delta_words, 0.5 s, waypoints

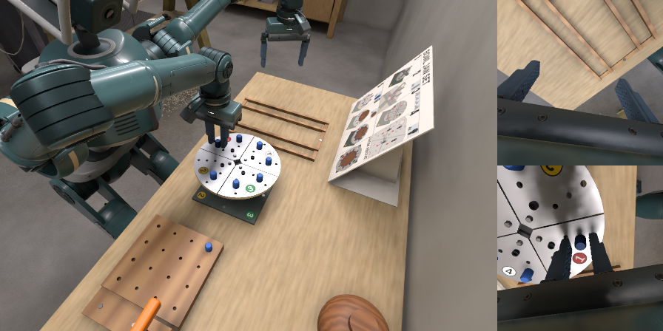R -56 494 524, 0 100 1, -91 0 40, 25. L 122 414 796, 1 100 1, -99 1 -15, 106. Base. Camera 617, 4 75 67, 100 -5 0

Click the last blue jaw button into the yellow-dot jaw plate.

R left 1 up 31 near 19 L right 0 B500500500
